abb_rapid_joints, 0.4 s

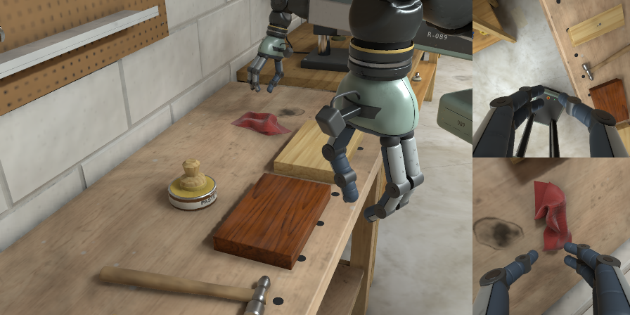R joints 60 94 205 19 -88 -76, 443 -690 101, 32 8 -94, 90 27 33, 39, tips 0 -29 146, 12 27 146, -12 28 147. L joints 4 112 267 1 -111 105, 689 213 307, 2 -1 -100, 32 -95 2, 21, tips 0 20 145, 12 -18 146, -12 -18 146. Torso joints 664. Camera 969 612 615, -28 -84 -47, -94 34 -5
T_ROB_R: MoveAbsJ [59.8,93.5,205.4,18.7,-88.0,-76.0], vmax, fine, tool0;
T_ROB_R: g_MoveTo 39.3;
T_ROB_R: Set_thumb [0.0,-29.0,145.8];
T_ROB_R: Set_index [11.5,27.4,146.4];
T_ROB_R: Set_middle [-11.5,27.5,146.7];
T_ROB_L: MoveAbsJ [4.2,112.0,267.0,0.9,-111.1,104.8], vmax, fine, tool0;
T_ROB_L: g_MoveTo 20.8;
T_ROB_L: Set_thumb [0.0,19.6,145.1];
T_ROB_L: Set_index [11.5,-18.4,146.4];
T_ROB_L: Set_middle [-11.5,-18.1,146.0];
Set_torso [664.0];

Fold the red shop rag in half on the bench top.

T_ROB_R: MoveAbsJ [50.2,90.9,256.8,2.5,-86.4,-72.2], vmax, fine, tool0;
T_ROB_R: g_MoveTo 40.0;
T_ROB_R: Set_thumb [0.0,-29.5,145.8];
T_ROB_R: Set_index [11.5,28.0,146.4];
T_ROB_R: Set_middle [-11.5,28.1,146.6];
T_ROB_L: Set_thumb [0.0,19.4,145.0];
T_ROB_L: Set_index [11.5,-18.8,146.2];
T_ROB_L: Set_middle [-11.5,-18.4,145.9];
